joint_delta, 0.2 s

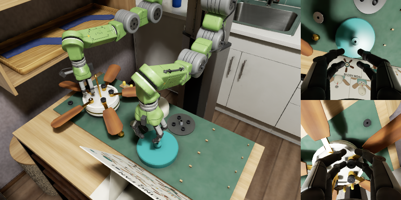R joints -15 22 60 21 134 128 -112, 606 -59 110, 0 -1 -100, -15 -99 0, 19, tips 18 -18 146, 18 17 147, -18 20 147, -18 -19 147. L joints 18 6 63 48 110 159 32, 535 349 139, 0 0 -100, -50 87 0, 31, tips 19 23 146, 18 -24 147, -18 -23 146, -18 24 147. Torso joints 733. Base. Camera 812 760 786, -41 -59 -69, -81 59 -3

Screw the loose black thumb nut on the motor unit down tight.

R510481482561478541750481t500516493i500476489m500474488r500525489 L500500500500500500500501i500500500m500500500r500500499 B500500500
